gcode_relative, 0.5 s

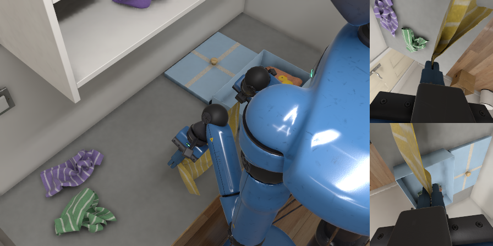R 380 -210 273, 32 -32 -89, 94 -1 34, 6. L 385 156 279, 31 44 -84, -94 0 -34, 2. Base. Camera -55 649 1333, 39 -48 -79, -77 -64 1

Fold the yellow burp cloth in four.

T1 G91 G1 X0.8 Y0.1 Z-0.4 A0.4 B0.3 C0.5 S0.0
T2 G91 G1 X0.9 Y1.3 Z-0.7 A0.4 B-4.1 C-4.3 S0.0
